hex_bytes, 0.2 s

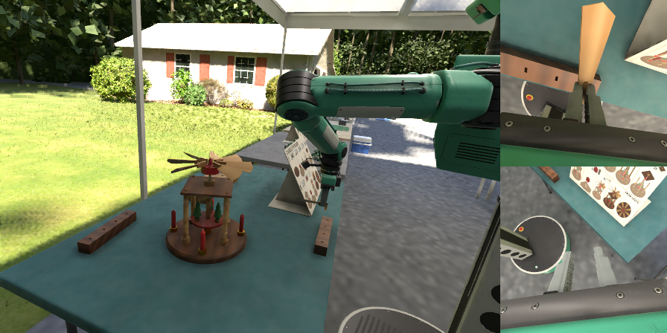R 710 89 1351, -51 78 -35, -57 -1 82, 28. L 310 409 918, -1 100 1, 24 0 97, 5. Base. Camera 515, 2 30 95, 100 -8 0

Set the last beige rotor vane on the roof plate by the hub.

800800800800800800BDC95770D673808805513FFF800800800
